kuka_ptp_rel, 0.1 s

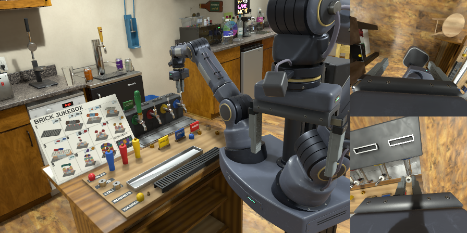R joints 82 33 -16 46 10 81 -18, 69 -779 198, 0 0 -100, -97 -26 0, 16. L joints -18 -5 -21 79 -22 104 17, 331 369 429, 0 0 -100, 42 -91 0, 110. Torso joints 514. Base. Camera 631 677 674, -31 -87 -38, -93 36 -8

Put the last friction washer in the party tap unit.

R: PTP_REL {A1 0.02, A2 0.18, A3 0.01, A4 0.03, A5 0.03, A6 -0.21, A7 -0.02}
R: GRIP(9.7)
